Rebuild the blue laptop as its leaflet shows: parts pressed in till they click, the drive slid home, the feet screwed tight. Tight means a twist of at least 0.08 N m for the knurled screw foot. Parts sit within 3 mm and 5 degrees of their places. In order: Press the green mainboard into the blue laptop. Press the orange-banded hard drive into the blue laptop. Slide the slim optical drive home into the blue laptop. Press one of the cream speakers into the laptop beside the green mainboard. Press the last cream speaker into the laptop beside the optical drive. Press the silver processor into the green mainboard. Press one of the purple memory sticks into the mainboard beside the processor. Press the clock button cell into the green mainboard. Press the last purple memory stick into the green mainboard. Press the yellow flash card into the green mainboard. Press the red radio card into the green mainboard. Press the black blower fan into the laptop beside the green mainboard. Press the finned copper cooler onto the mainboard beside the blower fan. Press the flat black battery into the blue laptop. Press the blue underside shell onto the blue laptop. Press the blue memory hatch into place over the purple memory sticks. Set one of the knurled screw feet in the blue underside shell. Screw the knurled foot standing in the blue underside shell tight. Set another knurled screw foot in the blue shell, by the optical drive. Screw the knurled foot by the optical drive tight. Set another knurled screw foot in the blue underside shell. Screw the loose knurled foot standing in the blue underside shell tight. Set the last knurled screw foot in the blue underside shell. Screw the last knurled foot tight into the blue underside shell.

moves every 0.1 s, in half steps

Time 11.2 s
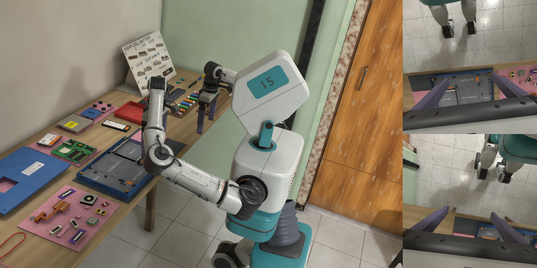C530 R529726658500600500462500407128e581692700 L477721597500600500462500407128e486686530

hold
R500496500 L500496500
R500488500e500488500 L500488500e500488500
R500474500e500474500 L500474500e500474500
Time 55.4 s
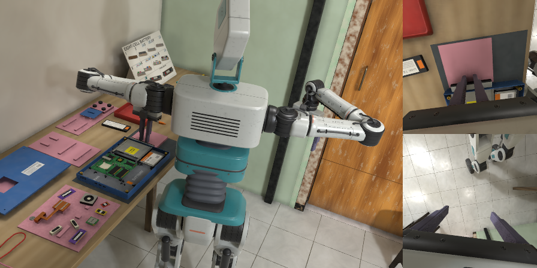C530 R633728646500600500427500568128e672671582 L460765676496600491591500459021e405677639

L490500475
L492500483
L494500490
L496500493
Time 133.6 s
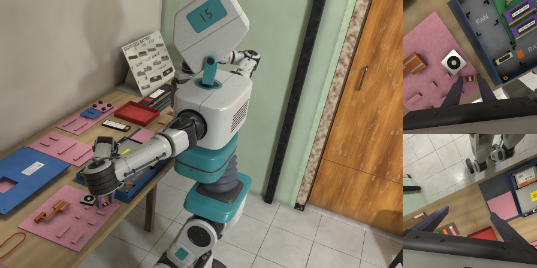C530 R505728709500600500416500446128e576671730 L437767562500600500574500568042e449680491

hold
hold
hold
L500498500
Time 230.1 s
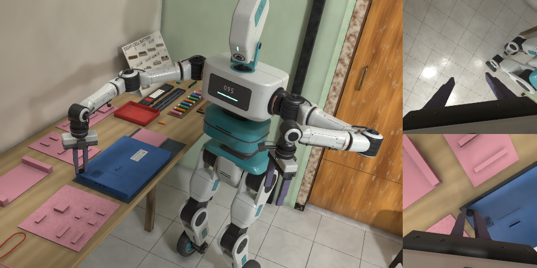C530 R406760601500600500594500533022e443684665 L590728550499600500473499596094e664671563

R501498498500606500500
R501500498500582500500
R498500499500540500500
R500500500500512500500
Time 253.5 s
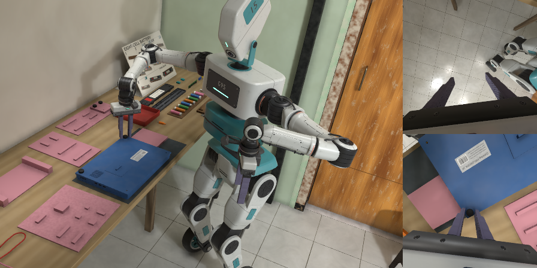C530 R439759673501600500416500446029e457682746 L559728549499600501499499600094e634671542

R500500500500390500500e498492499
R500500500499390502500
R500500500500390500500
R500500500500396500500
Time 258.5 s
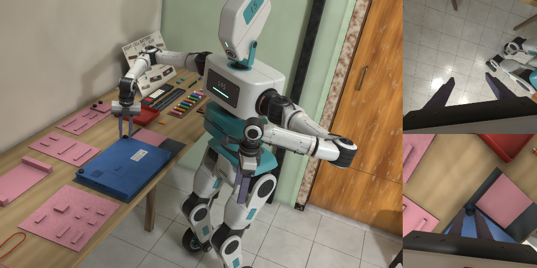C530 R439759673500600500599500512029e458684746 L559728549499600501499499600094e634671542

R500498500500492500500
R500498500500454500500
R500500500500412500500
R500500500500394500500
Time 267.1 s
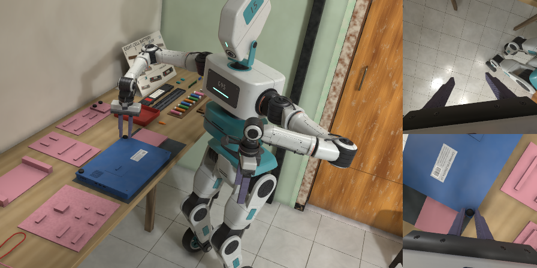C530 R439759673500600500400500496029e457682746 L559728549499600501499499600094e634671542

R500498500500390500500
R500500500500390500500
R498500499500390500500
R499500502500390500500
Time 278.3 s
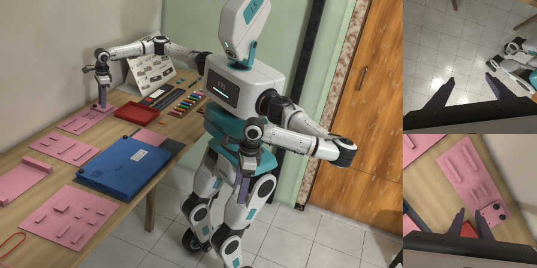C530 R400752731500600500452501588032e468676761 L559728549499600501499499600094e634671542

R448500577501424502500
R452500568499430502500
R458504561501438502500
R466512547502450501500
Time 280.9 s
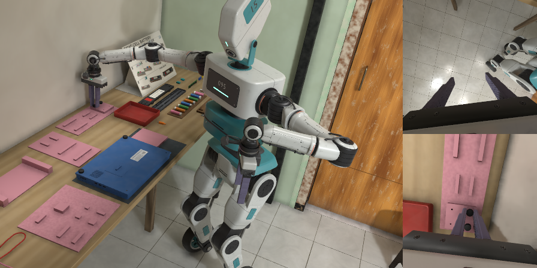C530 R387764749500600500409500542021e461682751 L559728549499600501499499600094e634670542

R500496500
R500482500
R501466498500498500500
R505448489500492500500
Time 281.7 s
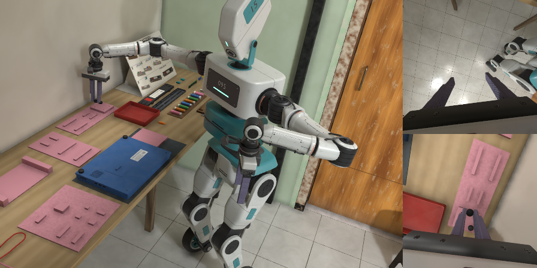C530 R392751736499600501402499519021e464677757 L559728549499600501499499600094e634670542

R549500383499440498500
R547502380499440498500
R547502380499440498500
R547500380499440498500
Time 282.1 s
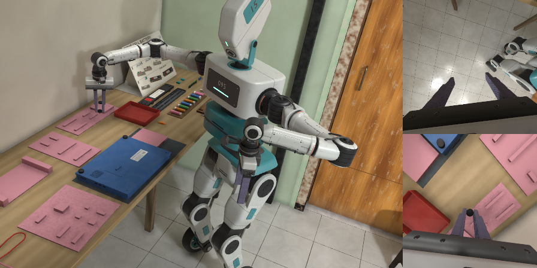C530 R403751710500600501404500473021e463678754 L559728549499600501499499600094e634670542

R547500382498440499500e471506461
R547500382498440499500e469502454
R547500382498442499500e467508445
R547500382500442500500e467512437
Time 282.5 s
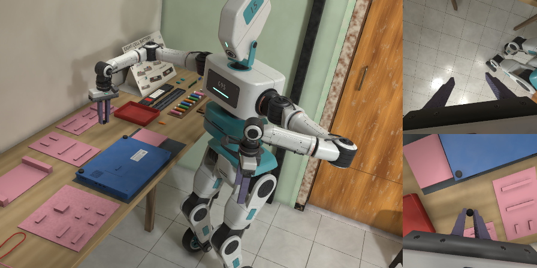C530 R413751684500600500425500433021e456680745 L559728549499600501499499600094e634671542

R547500382500440500500e469514431
R547500382498440499500
R547500382498442499500
R547500382500442500500
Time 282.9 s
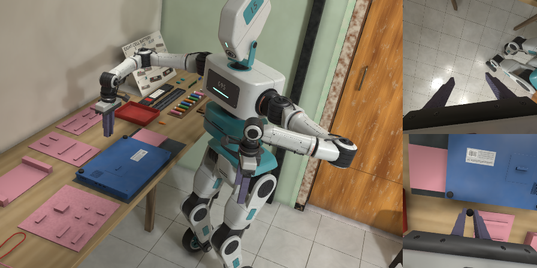C530 R423751658500600500462500407021e450683728 L559728549499600501499499600094e634671542

R547500382500442500500
R547500382498440499500
R546500384498440499500
R546500384498442499500
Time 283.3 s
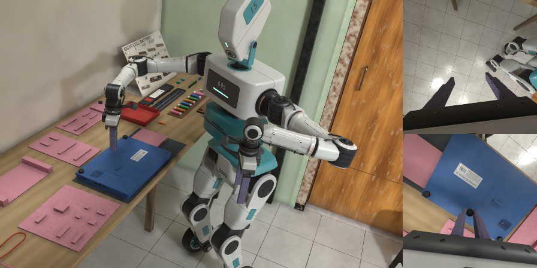C530 R433751632501600500507500400021e447684705 L559728549499600501499499600094e634671542

R547500382498442501500
R547500382498440501500
R546500384499440502500
R544498385499444502500
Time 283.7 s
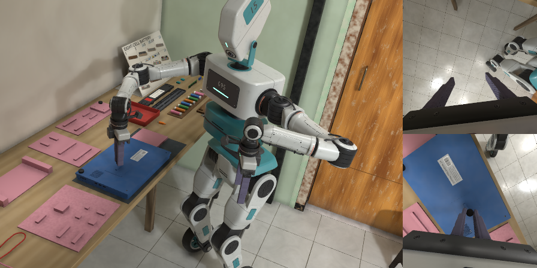C530 R444751606501600501550500414021e452684680 L559728549499600501499499600094e634671542

R542498391498446501500
R537500402498452499500
R531502415498458501500
R525502430498466501500
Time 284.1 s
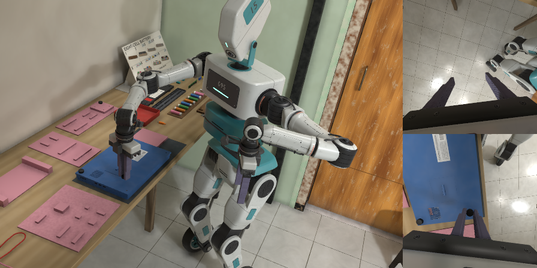C530 R452751584501600501578500438021e464682658 L559728549499600501499499600094e634671542

R519506447498474501500
R510514472498486501500
R503518490
R498512499500500500500
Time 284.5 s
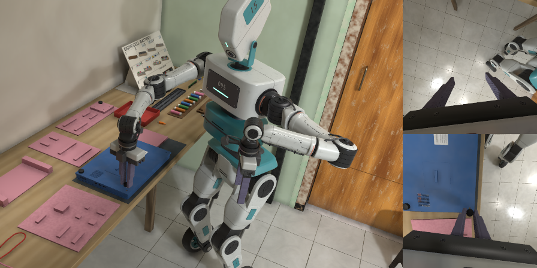C530 R455753577500600500585500448021e471682650 L559728549499600501499499600094e634671542

hold
R500500500
hold
hold
hold
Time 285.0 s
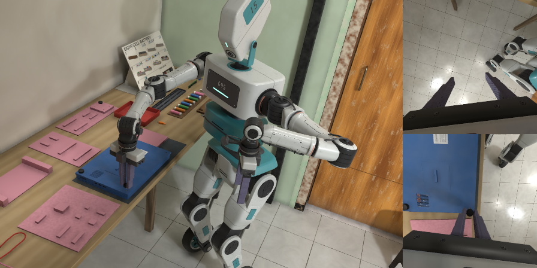C530 R455754577500600500585500448021e472682650 L559728549499600501499499600094e634671542

hold
R501504504
R502506509
R502510507
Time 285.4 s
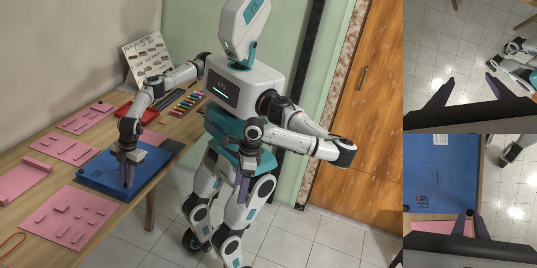C530 R455755578500600500585500448021e470682651 L559728549499600501499499600094e634671542

R502512501
R500512500
R500512500
R500512500
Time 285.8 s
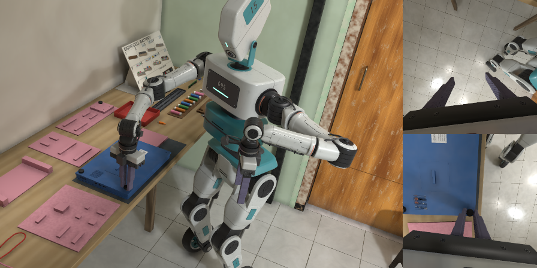C530 R455757578500600500585500448021e471684651 L559728549499600501499499600094e634671542

R500510500
R500508500
R500508500
hold
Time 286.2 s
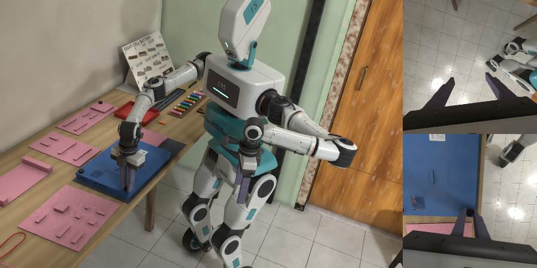C530 R455759578500600500585500448021e471685651 L559728549499600501499499600094e634671542

hold
hold
R498502501500544500500
R498502501500588500500
R498502501500604500500
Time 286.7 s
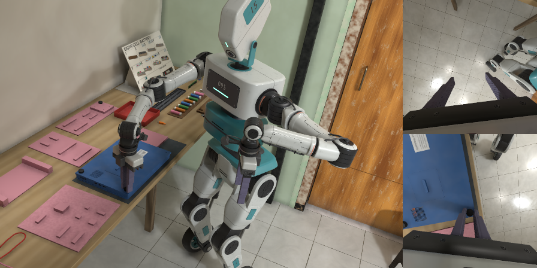C530 R455759578500600500565500424021e471685651 L559728549499600501499499600094e634671542

R499502502500606500500
R498502501500606500500
R498502501500606500500
R498500501500606500500
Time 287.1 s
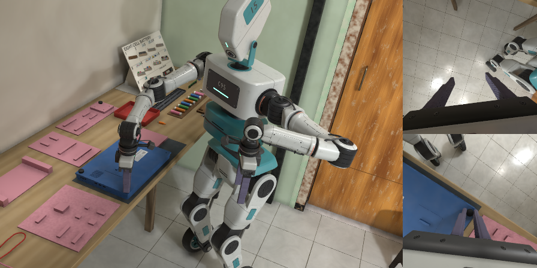C530 R455759578500600500491500400021e471685651 L559728549499600501499499600094e634671542

R498500501500606500500
R498500501500606500500
R498500501500606500500
R498500501500606500500
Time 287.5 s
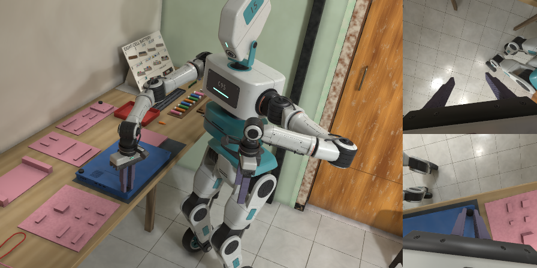C530 R455759578500600500422500437021e471686651 L559728549499600501499499600094e634671542

R498500501500606500500
R498500501500606500500
R498500501500606500500e501510502
R498500501500606500500
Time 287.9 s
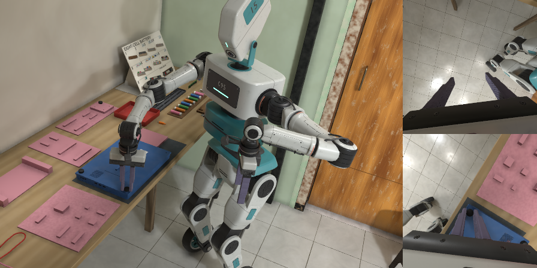C530 R455759578500600500401500512021e471687652 L559728549499600501499499600094e634671542

R498500501500606500500
R498500501500604500500
R498500501500604500500
R498500501500606500500
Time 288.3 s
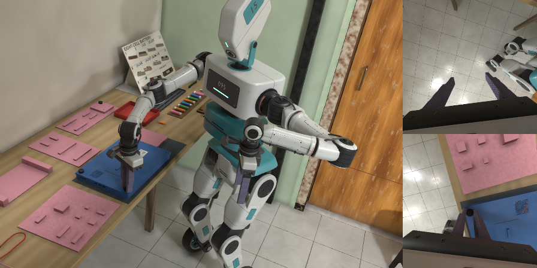C530 R455759578500600500438500579021e472688652 L559728549499600501499499600094e634671542

R498500501500606500500
R498500501500606500500
R498500501500606500500
R498500501500606500500
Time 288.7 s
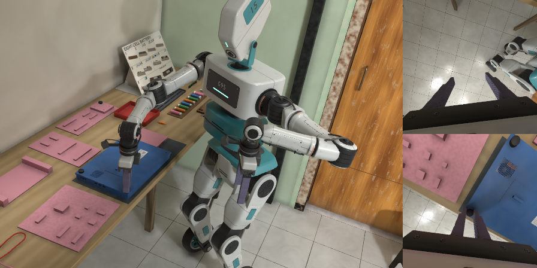C530 R455759578500600500514500599021e472688651 L559728549499600501499499600094e634671542

R498500501500606500500
R498500501500604500500
R498500501500604500500
R498500501500606500500e504512501
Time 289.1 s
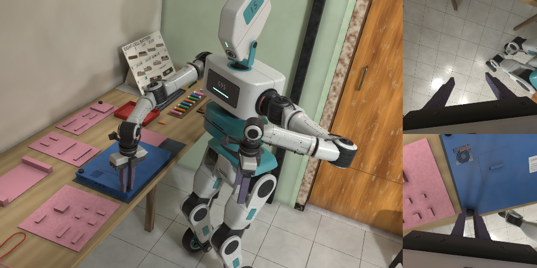C530 R455759578500600500580500560021e473689651 L559728549499600501499499600094e634671542

R498500501500600500500
R498500501499562502500
hold
hold
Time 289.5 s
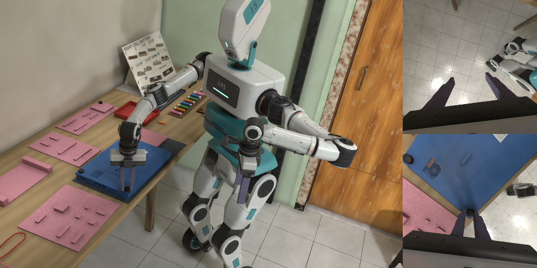C530 R455759578500600500599500517021e473691651 L559728549499600501499499600094e634671542

R498500501500500500500
hold
hold
R498500501500500500515
R498500501500500500508
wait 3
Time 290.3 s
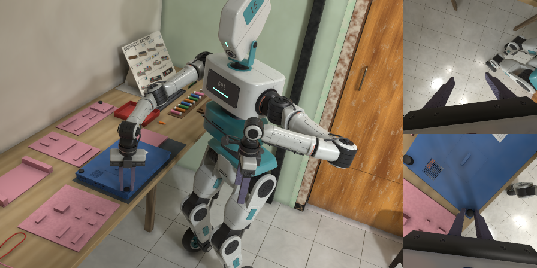C530 R455759578500600500599500516029e473691651 L559728549499600501499499600094e634671542

R502500499500498500500
R502500499500490500500
R501500498500454500500
R500500500500414500500
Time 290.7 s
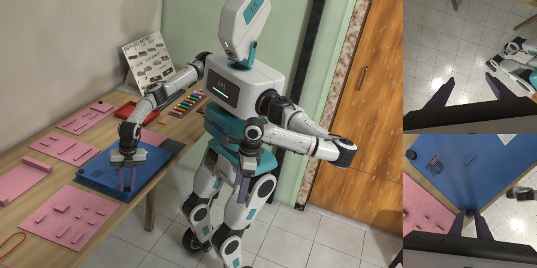C530 R455759578500600500595500531029e473690651 L559728549499600501499499600094e634671542

R500500500500394500500
R500498500499390502500
R500498500499390502500
R500500500500390500500
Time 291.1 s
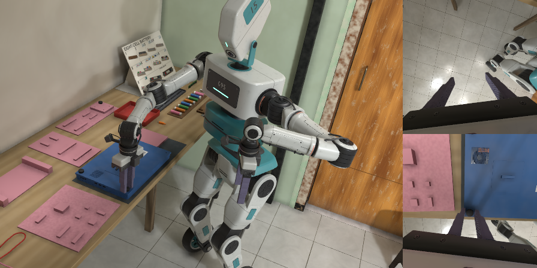C530 R455759578499600500543501590029e472689652 L559728549499600501499499600094e634671542

R500500500500390500500
R502500499500390500500
R501500498500390500500
R500500500500390500500
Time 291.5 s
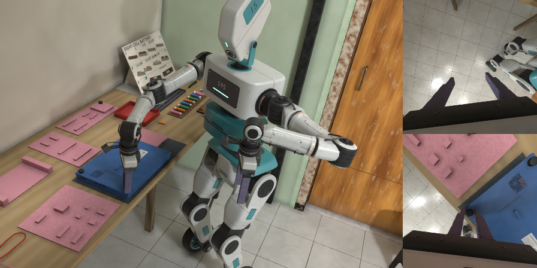C530 R455759578500600500462500592029e471688652 L559728549499600501499499600094e634671542

R500500500500390500500
R500500500500390500500
R500500500500390500500
R500500500500390500500
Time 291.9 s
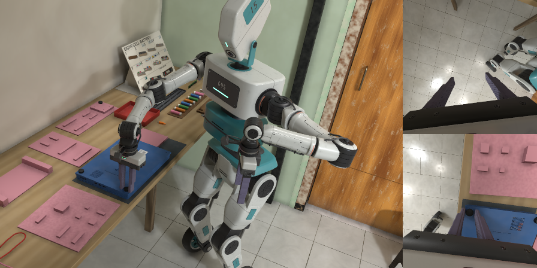C530 R455759578500600500406500533029e471687652 L559728549499600501499499600094e634671542

R500500500500390500500
R500500500500390500500
R500500500500390500500
R500500500500390500500
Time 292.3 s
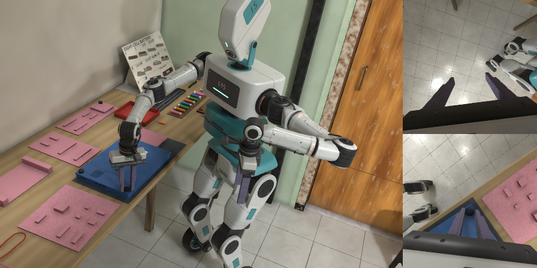C530 R455759578500600500412500452029e471686652 L559728549499600501499499600094e634671542

R500500500500392500500
R500500500500392500500
R500500500500390500500
R500500500500390500500
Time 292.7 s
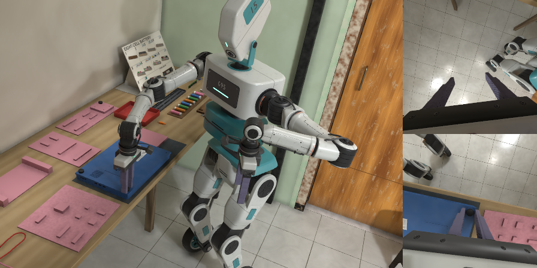C530 R455759578500600500476500403029e471685652 L559728549499600501499499600094e634671542

R500500500500390500500
R500500500500394500500
R500500500500412500500
R500500500500434500500
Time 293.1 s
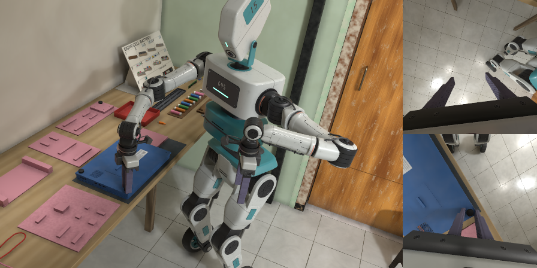C530 R455759578500600500550500413029e471684651 L559728549499600501499499600094e634671542

R500500500500464500500
hold
hold
R500500500500500500481
hold
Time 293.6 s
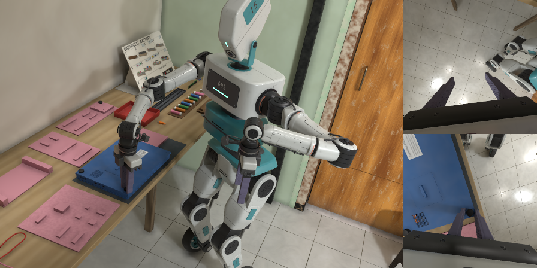C530 R455759578500600500563500422029e471684651 L559728549499600501499499600094e634671542

hold
hold
hold
hold
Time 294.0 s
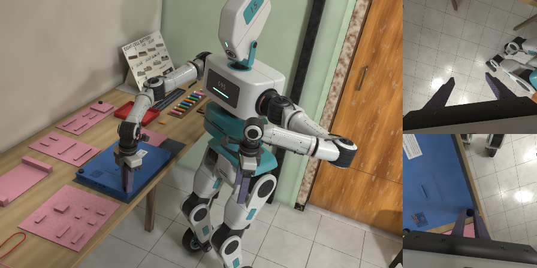C530 R455759578500600500563499422021e471684651 L559728549499600501499499600094e634671542

R499500502500508500500
R499500502502544501500
R499500502502584501500
R499500502500604500500e499510502
